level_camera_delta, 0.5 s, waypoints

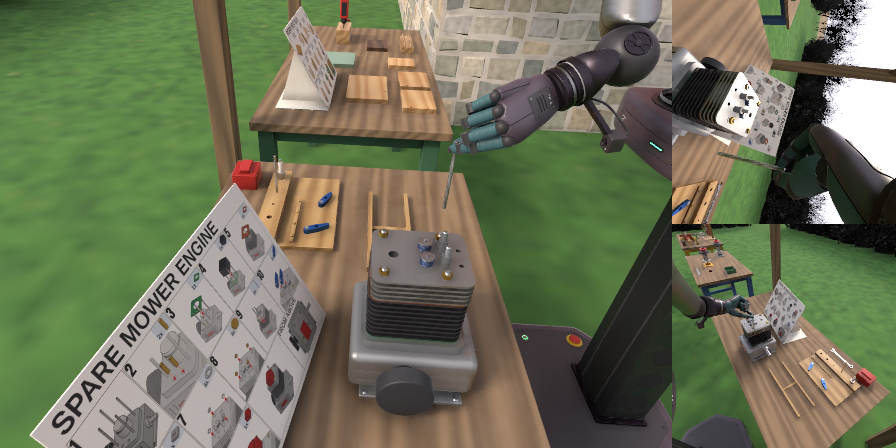R 188 284 593, -71 57 42, -53 -3 -85, 0, tips 15 38 124, 16 56 125, 6 44 69, -10 41 61, -22 40 55. Base. Camera 628, 1 59 81, 100 -3 0

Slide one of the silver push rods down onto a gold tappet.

R509508412499475501500t500503499i500498499m500500500r500500499l500500500 B500500500
